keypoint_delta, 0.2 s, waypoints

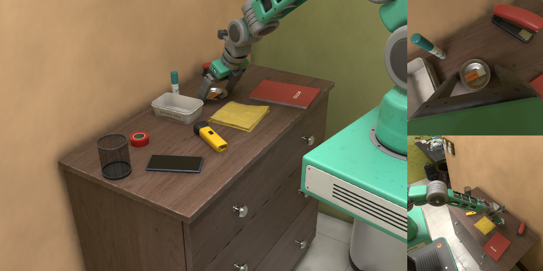R 8 658 1364, -32 87 38, 76 0 65, 106. Camera 1396, -2 51 86, 100 4 0

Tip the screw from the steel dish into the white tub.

R501499501530501524468501474
